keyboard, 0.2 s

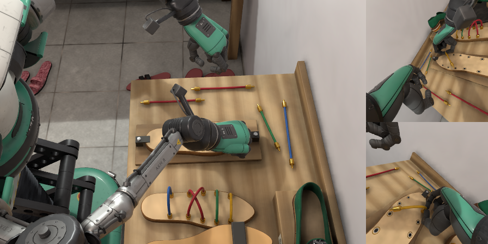R 82 897 501, 5 99 11, 95 -8 29, 0, tips 18 37 105, 21 52 107, 6 45 63, -11 43 56, -22 42 51. L 32 822 675, 1 100 -1, -83 1 55, 7, tips 18 -31 106, 18 -64 108, 7 -44 74, -10 -40 66, -22 -39 59. Base. Camera 1813, -3 84 54, 100 3 0

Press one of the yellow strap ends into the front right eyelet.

R> f1
